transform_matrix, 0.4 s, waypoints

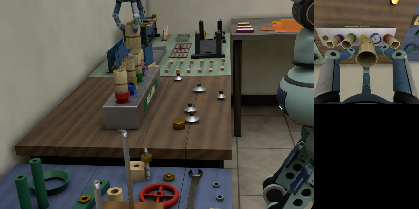R 581 55 1110, 0 0 -100, 50 87 0, 45, tips 0 -30 146, 26 15 146, -27 15 146. Base. Camera 252 1434 1352, 17 -92 -35, -98 -16 -6
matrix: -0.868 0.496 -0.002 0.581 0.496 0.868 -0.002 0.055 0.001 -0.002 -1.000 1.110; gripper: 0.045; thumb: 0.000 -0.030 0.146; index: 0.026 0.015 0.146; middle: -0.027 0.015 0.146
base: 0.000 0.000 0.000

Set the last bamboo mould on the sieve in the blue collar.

matrix: -0.869 0.495 0.001 0.604 0.495 0.869 0.003 0.106 0.001 0.003 -1.000 1.052; gripper: 0.030; thumb: 0.000 -0.017 0.142; index: 0.009 0.006 0.139; middle: -0.010 0.005 0.139
